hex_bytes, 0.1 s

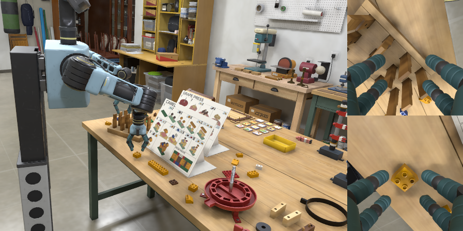R -141 667 1375, 0 100 0, 100 0 7, 38, tips 19 -27 131, 19 27 131, -19 27 131, -19 -27 131. L -256 552 1622, 0 100 0, -96 0 -27, 47, tips 19 32 131, 19 -32 131, -19 -31 131, -19 32 131. Base. Camera 1501, 2 33 94, 100 -7 0

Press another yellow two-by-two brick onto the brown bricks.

7FA7FF84F8067F6800BFF8008168008007F38008007F380080080D80080080080080080080092D800800800800800800800800800800800800800800800
